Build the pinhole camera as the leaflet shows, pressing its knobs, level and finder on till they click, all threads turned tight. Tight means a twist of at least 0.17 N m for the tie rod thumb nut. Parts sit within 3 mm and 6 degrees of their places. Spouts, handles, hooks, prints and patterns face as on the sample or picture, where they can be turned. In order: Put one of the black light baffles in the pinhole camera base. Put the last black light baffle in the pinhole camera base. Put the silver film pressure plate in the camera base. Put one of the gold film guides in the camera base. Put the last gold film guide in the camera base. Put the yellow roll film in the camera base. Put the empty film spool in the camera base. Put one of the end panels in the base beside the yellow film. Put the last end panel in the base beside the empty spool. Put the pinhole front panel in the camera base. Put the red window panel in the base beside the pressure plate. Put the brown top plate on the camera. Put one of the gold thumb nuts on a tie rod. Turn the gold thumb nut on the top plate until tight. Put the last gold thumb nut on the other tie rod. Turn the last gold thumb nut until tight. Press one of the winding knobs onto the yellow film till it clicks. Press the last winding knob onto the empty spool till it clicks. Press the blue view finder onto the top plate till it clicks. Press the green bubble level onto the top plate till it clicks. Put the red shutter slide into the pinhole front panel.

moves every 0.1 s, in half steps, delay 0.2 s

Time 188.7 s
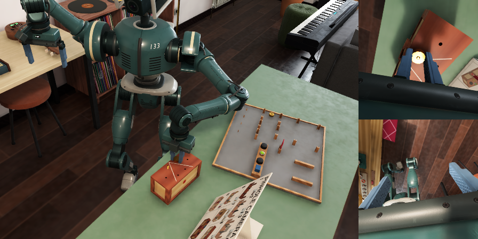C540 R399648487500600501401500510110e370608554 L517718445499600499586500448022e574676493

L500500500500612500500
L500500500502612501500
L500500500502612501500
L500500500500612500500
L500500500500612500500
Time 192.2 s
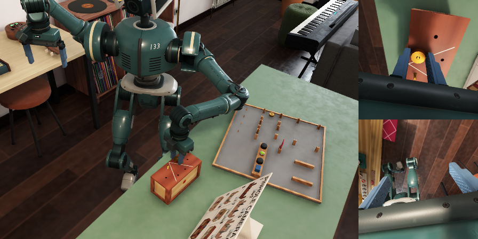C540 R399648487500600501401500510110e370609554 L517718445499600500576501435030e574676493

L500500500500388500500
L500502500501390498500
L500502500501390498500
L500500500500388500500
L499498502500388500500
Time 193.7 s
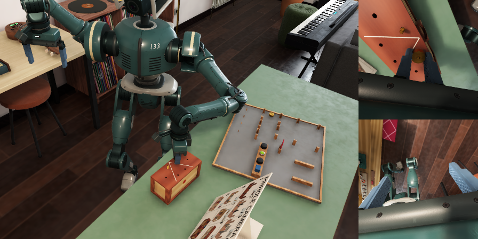C540 R399648487500600501401500510110e370608554 L517718445499600499498501600022e573680494

L500500500502600501500
L500500500502600501500
L500500500500602500500
L500500500500602500500
L500500500500600500500
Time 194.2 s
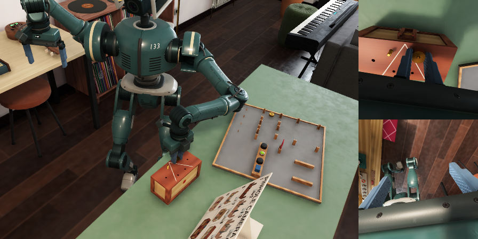C540 R399648487500600501401500510110e370608554 L517718445499600500580501560022e573678493

L500502500500600500500
L500504500500602500500
L500504500500600500500
L500506500500600500500
L502508501502600501500
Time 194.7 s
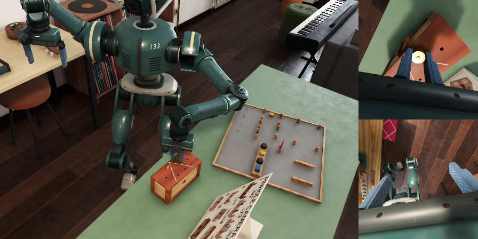C540 R399648487500600501401500510110e370608554 L517718445500600499596500471022e574677493

L502510501502598501500
L502510501500576500500
L502510501500552500500
L502510501500542500500
L502510501502540501500
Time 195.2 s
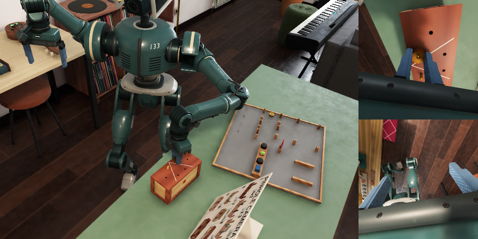C540 R399648487500600501401500510110e370608554 L517718445499600499544499410022e574675493

L502510501502540501500
L502510501500538500500
L502510501500538500500
L502510501500540500500
L502510501500540500500
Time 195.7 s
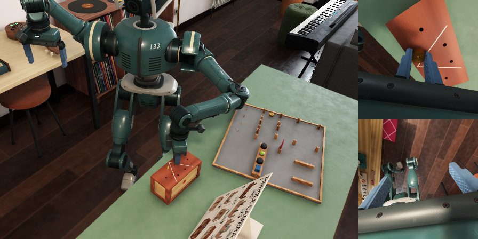C540 R399648487500600501401500510110e370608554 L517718445499600499509499400022e574675494

L502510501501538498500
L502510501501538498500
L502508501500540500500
L503508499500540500500
L503508499500538500500
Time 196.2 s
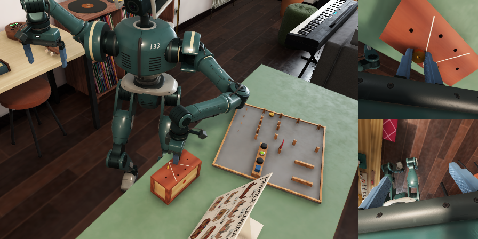C540 R399648487500600501401500510110e370608554 L517718445499600499472499404022e574675493

L501508498500538500500
L501510498500540500500
L501510498500540500500
L501510498500540500500
L501510498500540500500
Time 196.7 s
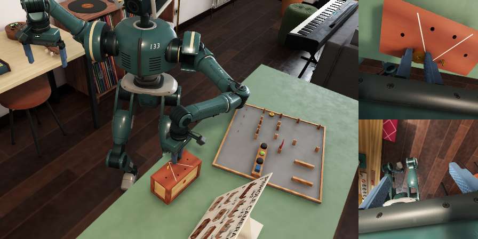C540 R399648488500600501401500510110e370608554 L517718445499600499439499421022e575674493

L501510498500538500500
L501502498500486500500
L501502498500472500500
hold
hold
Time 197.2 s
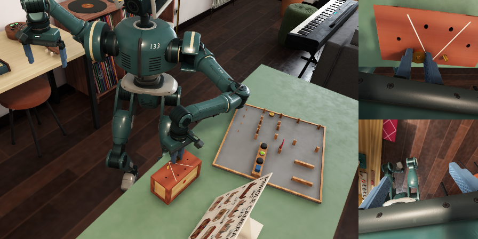C540 R399648487500600501401500510110e370608554 L517718445499600499428499430022e575674493

hold
L500502500500504500500
L500502500500508500500
hold
hold
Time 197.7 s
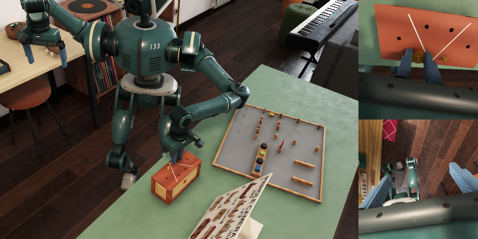C540 R399648487500600501401500510110e370608554 L517718445499600499428499430022e575674493

hold
L500502500500502500510
L500502500500502500509
hold
L500498500500502500500
hold
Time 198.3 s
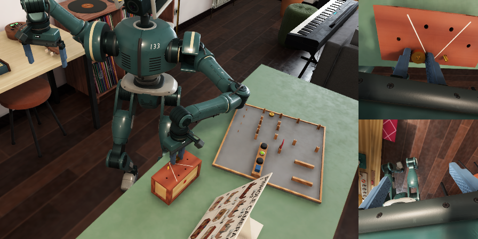C540 R399648487500600501401500510110e370608554 L517718445499600499427499432031e575674493

hold
hold
L500486500
L501470503
L514454513500498500500
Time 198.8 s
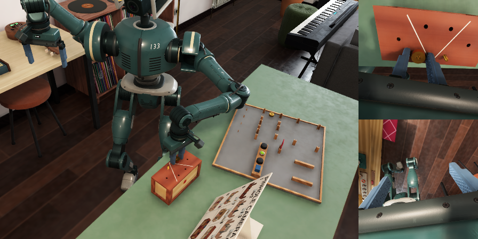C540 R399648487500600501401500510110e370608554 L517718445499600499426499432031e575674493

L532448527500496500517
L556458548500490500500
L574476562500484500500
L582492569502478501500
L583502572502474501500
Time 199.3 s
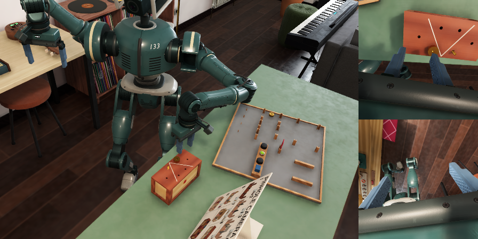C540 R399648487500600501401500510110e370608554 L526707452499600499430498428048e581670498

L583510570500472500500
L582512569500472500500
L583514570503472499500
L584512568503472499500
L582514567503472499500
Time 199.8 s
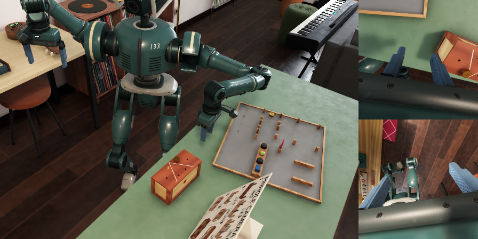C540 R399648487500600501401500510110e370608554 L548708471499600498450498414048e601669520

L582514569500470500500
L583512570500470500500
L583512570500472500500
L582512569501472498500e501474616
L582512569501472498500e491478609
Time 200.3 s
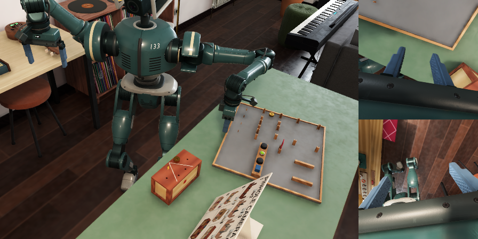C540 R399648487500600501401500510110e370608554 L571712490499600499475498403048e611663551

L582512567502472501500e484480604
L584512568502472501500e478482599
L583514570500472500500
L582514569501472498500
L582512569501472498500
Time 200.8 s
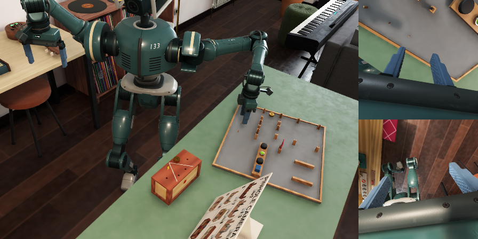C540 R399648487500600501401500510110e370608554 L593715508499600499501499400048e608657581

L583512570500472500500
L583512570500470500500e469496552
L582514569501472498500e474502541
L580518567501474498500e479506535
L579522566500474500500
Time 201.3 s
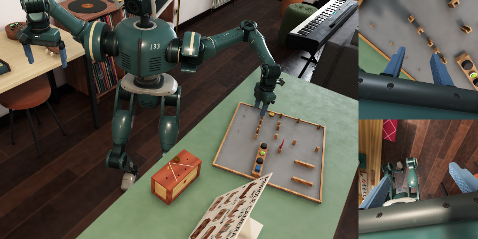C540 R399648487500600501401500510110e370609554 L616719527499600499528499404048e599654599

L571530563500480500500
L562538554500486500500
L546542539501492498500
L530542526501496498500
L516534513
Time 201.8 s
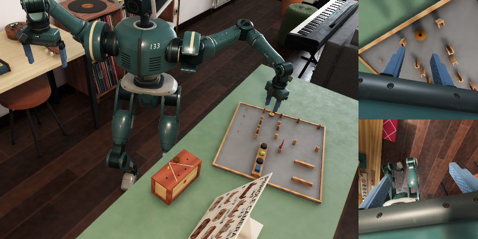C540 R399648487500600501401500510110e370608554 L635727543499600498545499411048e595655606

L507526505e503512497
L500514500e503512497
hold
hold
hold
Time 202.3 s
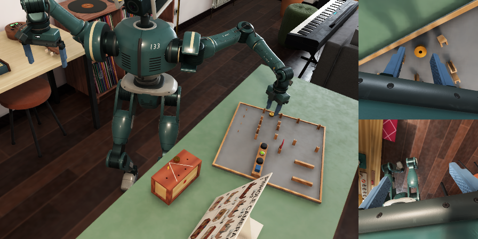C540 R399648487500600501401500510110e370609554 L638734546500600499546499411048e595658605

L503506497500500500484
L504514495
L503522497
L503524499
L502518501
L500510500
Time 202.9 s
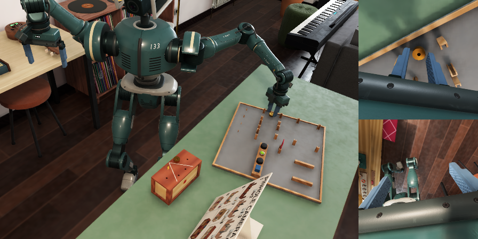C540 R399648487500600501401500510110e370608554 L639738545500600499546499411032e596659604

L500504500
hold
hold
L500500500500500500468
hold
hold
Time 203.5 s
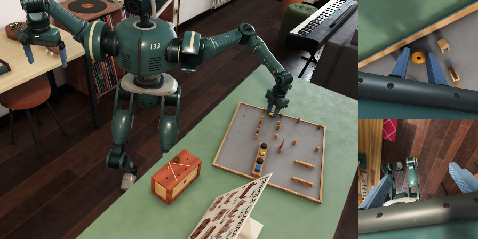C540 R399648487500600501401500510110e370608554 L639740545500600499546499411032e597660604

hold
hold
hold
L499486497
L494470493
L478454480500498500500e497488503
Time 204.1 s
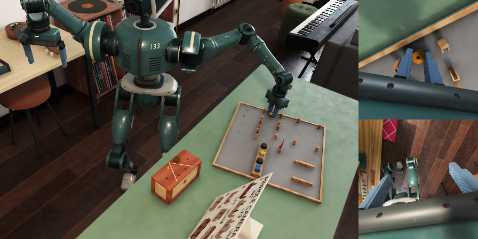C540 R399648487500600501401500510110e370608554 L639740545500600499546499411022e597660604

L458444465500496500500e497488501
L439450448500492500500
L427462437500488500500
L419474429500484500500
L416482426499482502500e523502466
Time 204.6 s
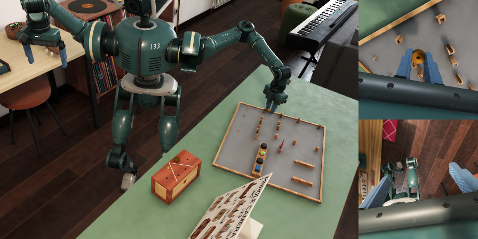C540 R399648487500600501401500510110e370608554 L630728538500600499549499413022e596656604

L416486426499480502500
L418486426500480500500
L416488427500480500500
L416488427500480500500
L416488427499478502500e529518421
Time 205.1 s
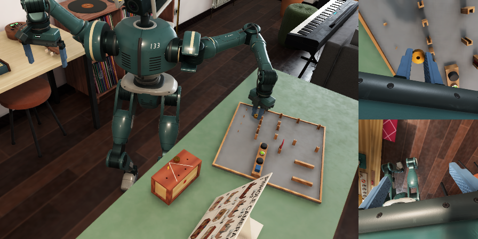C540 R399648487500600501401500510110e370608554 L608723519500600499563499422022e603655593

L416488427499478502500e527526411
L416488427500480500500
L416486427500480500500
L415488429500480500500
L416488427500480500500
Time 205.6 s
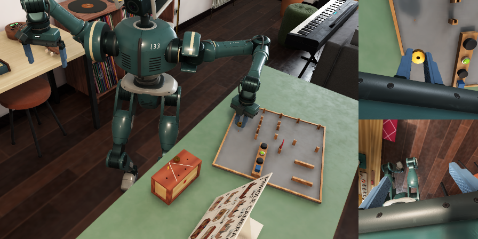C540 R399648487500600501401500510110e370608554 L585719499500600499576500435022e610660570

L416488427499480502500
L416488427497480501500
L415488429498480499500
L413488428500480500500
L414486427500480500500e449512394
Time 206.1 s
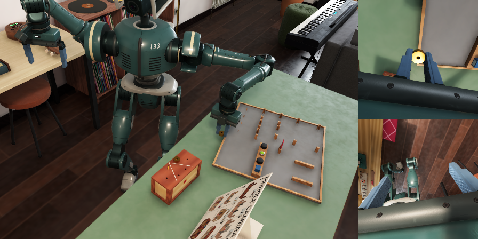C540 R399648487500600501401500510110e370608554 L562716480499600500587500451022e609667539

L416486427500480500500e444502402
L415488429498480499500
L415488429497480501500
L416488427499482502500
L417490428500482500500
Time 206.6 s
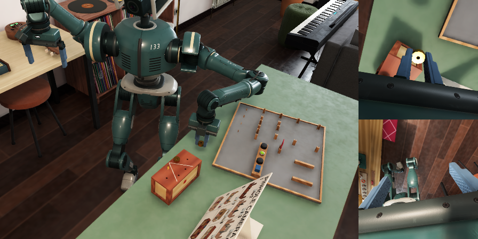C540 R399648487500600501401500510110e370609554 L538712460500600500595500468022e594670510

L420494432498486499500
L427496437498490499500
L440502446
L453506456497498501500
L472512473
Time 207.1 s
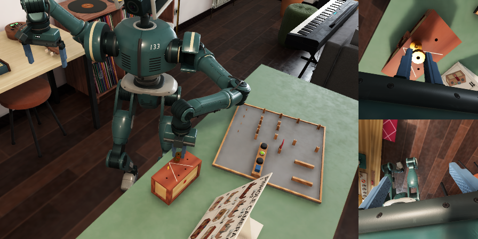C540 R399648487500600501401500510110e370609554 L516710442500600500598500482022e571669491

L486516487
L495512496
hold
hold
hold
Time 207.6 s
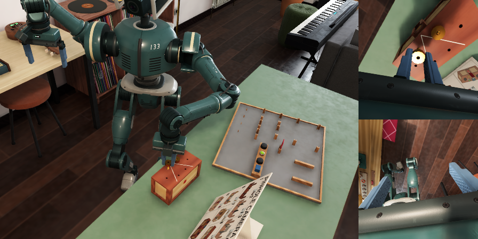C540 R399648487500600501401500510110e370609554 L509712435499600499599501483022e563670487

L502504501
L501506498
L501508498
L500510500
L500512500
L500512500
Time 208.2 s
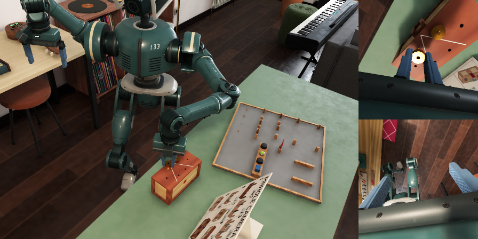C540 R399648487500600501401500510110e370609554 L509713435499600499599501483022e563670487

L500514500
L500512500
L500508500
hold
hold
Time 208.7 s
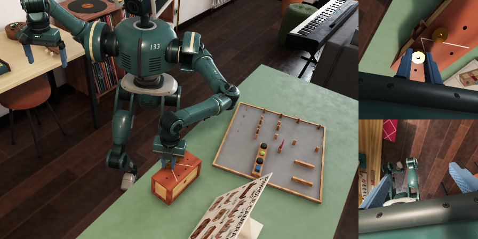C540 R399648487500600501401500510110e370609554 L509717435499600499599501483022e563672487

hold
L500502500500544500500
L500504500500590500500
L500502500500606500500
L500502500500608500500
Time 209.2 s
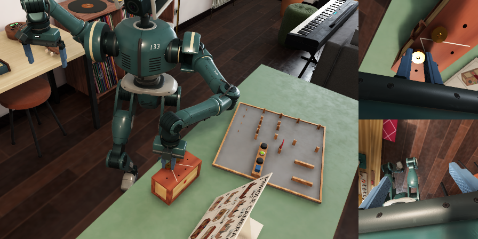C540 R399648487500600501401500510110e370609554 L509717435499600499596501471022e563672487

L500502500500608500500
L500502500500608500500
L500502500500608500500
L500504500500608500500
L500502500500608500500
